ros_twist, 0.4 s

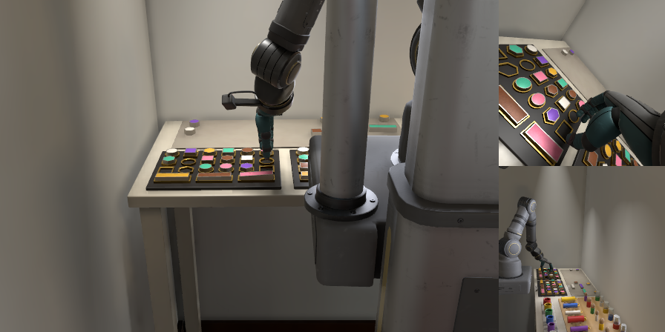R 273 264 54, 0 0 -100, 100 8 0, 31, tips 12 18 104, 18 61 105, 3 61 106. Base. Camera -618 224 430, 91 7 -42, 7 -100 -2

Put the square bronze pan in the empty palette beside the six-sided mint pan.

twist: {linear: {x: 0.196, y: -0.102, z: 0.001}, angular: {x: 0.02, y: -0.01, z: 0.05}}
gripper: {position: 0.033}
thumb: {thumb_x: 0.000, thumb_y: 0.000, thumb_z: 0.000}
index: {index_x: 0.000, index_y: 0.000, index_z: 0.000}
middle: {middle_x: 0.000, middle_y: 0.000, middle_z: 0.000}
cmd_vel: {linear: {x: 0.000, y: 0.000}, angular: {z: 0.000}}
